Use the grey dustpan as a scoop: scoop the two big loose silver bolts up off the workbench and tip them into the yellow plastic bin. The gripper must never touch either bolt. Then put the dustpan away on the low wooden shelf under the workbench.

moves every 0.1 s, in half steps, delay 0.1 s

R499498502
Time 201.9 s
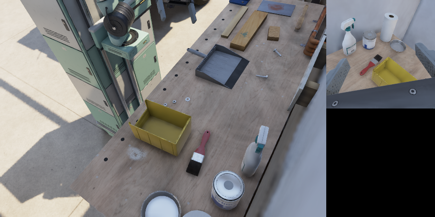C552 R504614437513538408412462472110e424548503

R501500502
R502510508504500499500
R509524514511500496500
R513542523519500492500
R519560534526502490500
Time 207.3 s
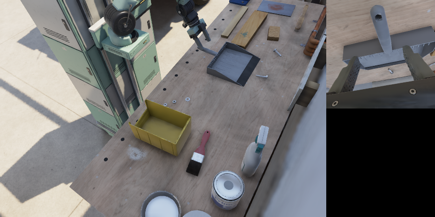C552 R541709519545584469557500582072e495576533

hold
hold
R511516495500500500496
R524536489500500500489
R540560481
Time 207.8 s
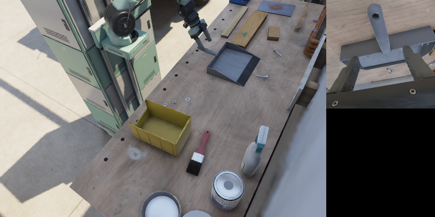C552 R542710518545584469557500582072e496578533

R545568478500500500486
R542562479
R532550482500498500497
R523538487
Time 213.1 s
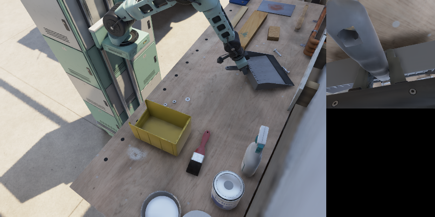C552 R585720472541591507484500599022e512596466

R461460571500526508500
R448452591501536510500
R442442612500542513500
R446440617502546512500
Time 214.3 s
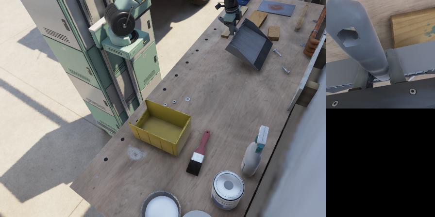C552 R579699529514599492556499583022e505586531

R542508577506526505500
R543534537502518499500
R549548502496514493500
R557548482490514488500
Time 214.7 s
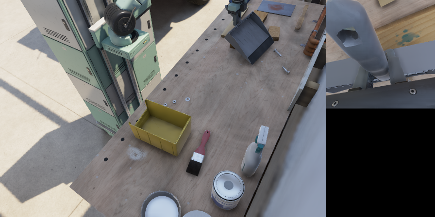C552 R587700545507600493571500571022e510598539

R563544472485514486500
R564542462480514483500
R558542449480508481500
R548542437480500481500
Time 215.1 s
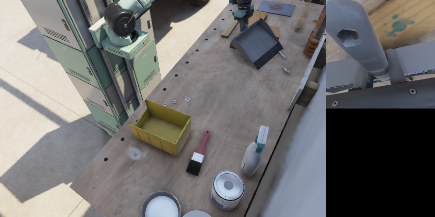C552 R598709541513598484577500564022e515612541

R534542425480490481500
R525540419480486483500
R513534419483480484500
R508528418485476486500
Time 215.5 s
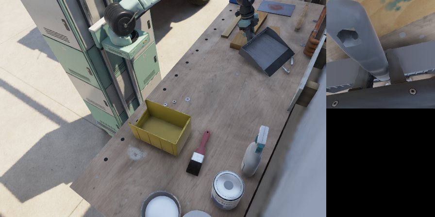C552 R606718528525593473575499567022e518619541

R502526418488474487500
R503522420490474488500
R513520427491480490500
R527516439491486490500
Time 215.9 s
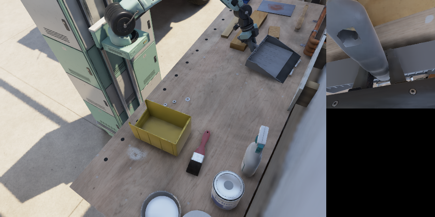C552 R608724512537588472562499578022e520618537

R535514456
R534508467494498494500
R520502483
hold
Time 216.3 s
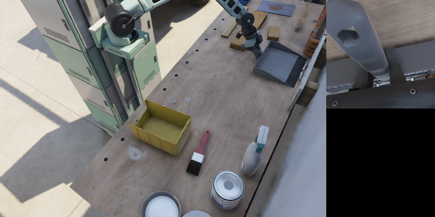C552 R614727503542586471557500582022e523623531

hold
hold
hold
R500494500
R503496497497500497500
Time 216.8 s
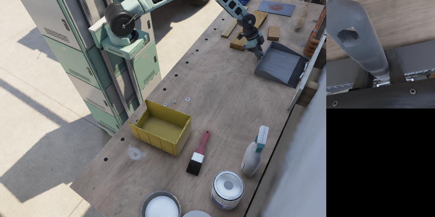C552 R615727502542586471557500582022e524624530

R507496496
R510496493
R510494493
R510494493
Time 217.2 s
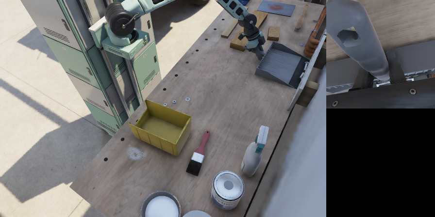C552 R616727501542586470557500582022e524625530

R508496493
R510494493
R510494493
R510496493
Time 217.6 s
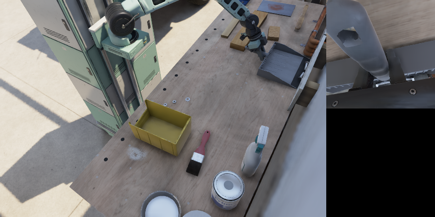C552 R618727500542586470557500582022e525626528

R510496493
R498496501
hold
hold
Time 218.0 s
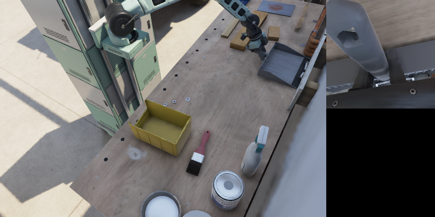C552 R619727499542586470557500582022e525627527

R498496501
hold
hold
R490498507496500495500
R481498514496500493500
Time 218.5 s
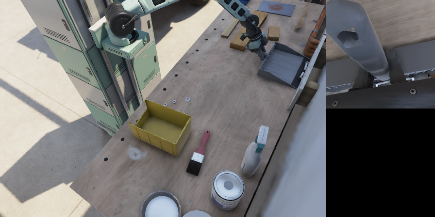C552 R618727499543585470557500582022e525626527

R473496521495500491500
R472490519493500490500
R472482517488500483500
R471470515485502479500
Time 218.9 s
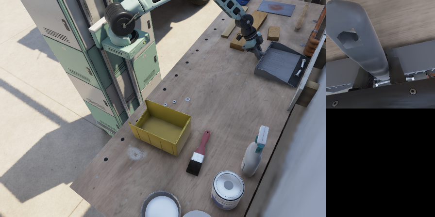C552 R614727502547582468557500582022e522624534

R457464505485510479500
R443462490487518485500
R428466476491526490500
R425470466494532495500
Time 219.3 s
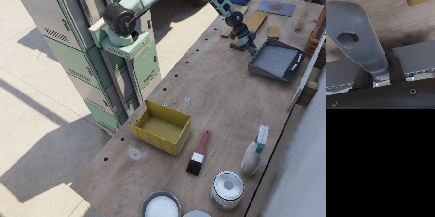C552 R606721502552574458563500577022e514624550

R421474461498534499500
R419476462499534498500
R420474464499534498500
R418474464498534499500
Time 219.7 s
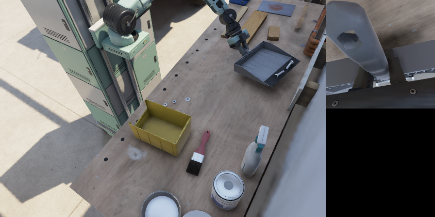C552 R591717496542574447579499561022e508621557

R420474464498534499500
R417476463498534499500
R418476464498534499500
R419476466498534499500
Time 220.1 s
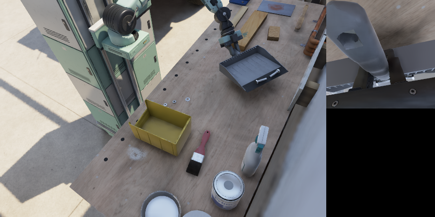C552 R576712489529574439591499542022e503617562

R419474466498534499500
R418474464498534499500
R419474466496534499500
R419474466496534499500
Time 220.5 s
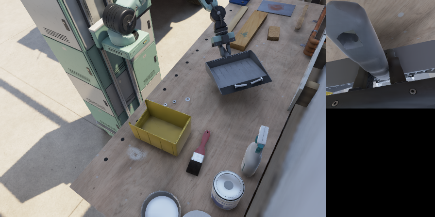C552 R561708482515574434598499521022e499614564

R419474466498534501500
R419474466498532501500
R417476467498534501500
R417476469496534499500
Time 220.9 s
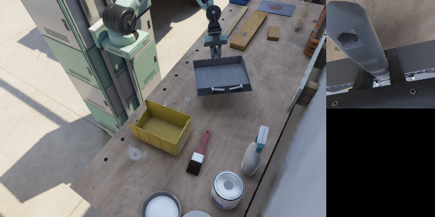C552 R546704476500574433600499498022e497611564

R417474469496534499500
R419474468496534501500
R419474468498534501500
R419476468498534501500
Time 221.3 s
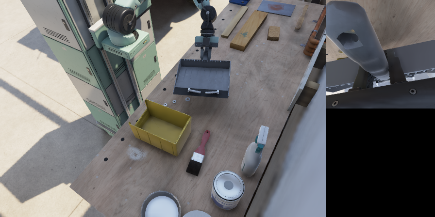C552 R531700470485574435597499475022e496608564

R420476470498532501500
R425476473496530501500
R439480479496524501500
R457484484496518501500
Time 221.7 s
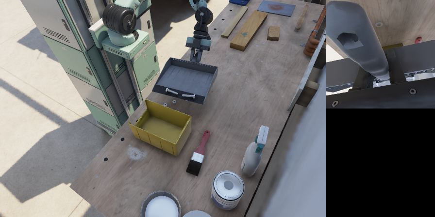C552 R516696464472574440590498456022e497604561

R477492492
hold
R496496501497500503500
hold
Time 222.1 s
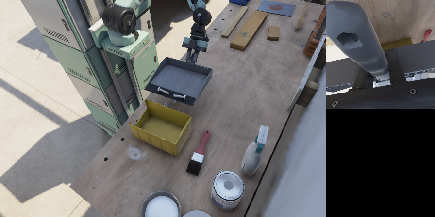C552 R512695463468574441587498451022e498603560

hold
R500498500497500503500
hold
hold
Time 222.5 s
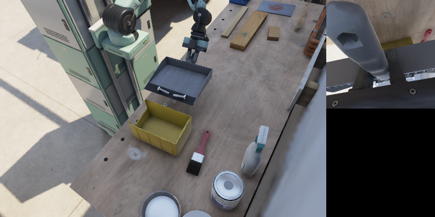C552 R512695463467574441587499450022e498604560

R498496501
hold
hold
R498496499
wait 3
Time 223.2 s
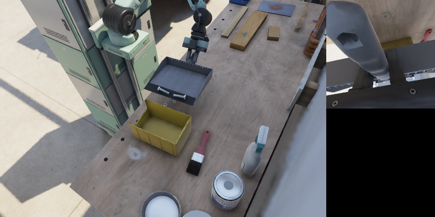C552 R512695463467574441587499450022e498604560

R488496483500500500500
R478494463502500499500
R464490438505500496500
R459488427509502495500
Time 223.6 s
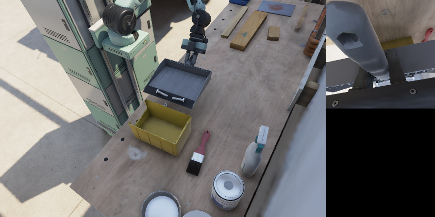C552 R510695458468575443587500451022e499602557

R456482426514502491500
R462474436516502491500
R475462460521500487500
R485452477525500486500
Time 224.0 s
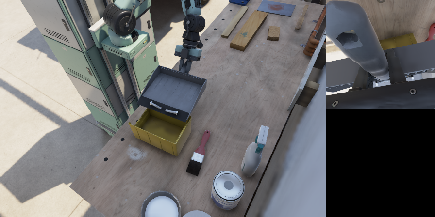C552 R503691445473583451587500451022e503588538

R490446488527500485500
R488442487527502485500
R487440483527502485500
R485436477526500484500
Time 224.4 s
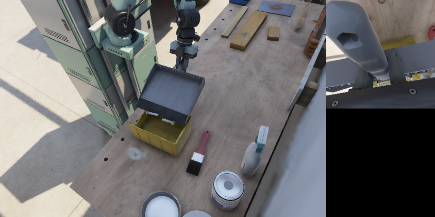C552 R501682442482593469587500450022e493570521

R487436477526500484500
R487438477526500484500
R488450483521500487500
R492464488516500491500
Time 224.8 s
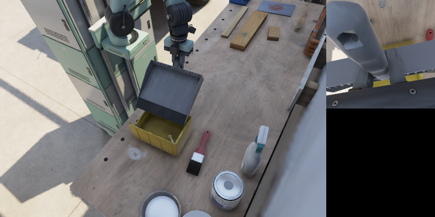C552 R499670438493599487587500450022e477558506

R494480495
hold
R499496502
hold
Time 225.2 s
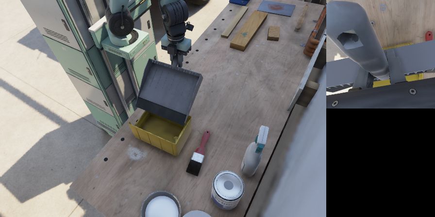C552 R498667437496600492587500450022e472555501

R501496502500500500500
hold
hold
hold
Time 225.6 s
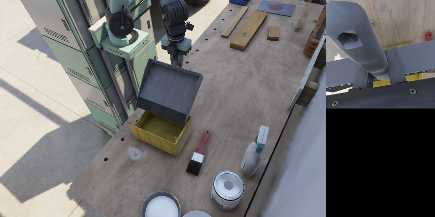C552 R498667437496600493587500450022e472555501

hold
hold
R499500502
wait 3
R503486518496500501500
R507472538494500502500
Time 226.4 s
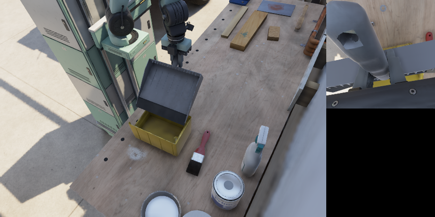C552 R498667437496600493587500450022e472555501

R509456556493500504500e432478531
R499450552492500507500e414474514
R464466505494502508500e433480487
R426490449498506507500
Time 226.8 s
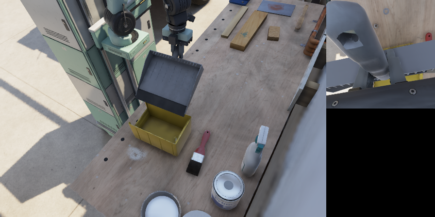C552 R499661445493599489586500450022e461551506

R391508412504508507500
R377514406506508506500
R365516414506508506500
R355518423504510505500
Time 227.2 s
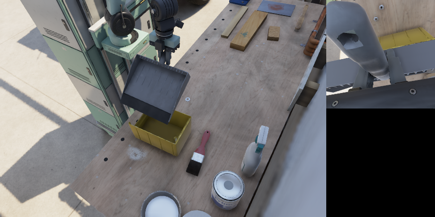C552 R482661433489599491584504447022e458550498

R347516438504510505500
R341516450506508505500
R338516468507508502500
R335516481507508502500
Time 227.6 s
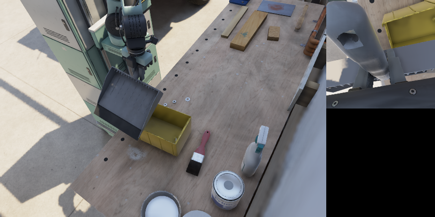C552 R454664420487599496581508442022e459551488

R332516499506508500500
R333516514506508500500
R336516531504510501500
R340516545504510501500
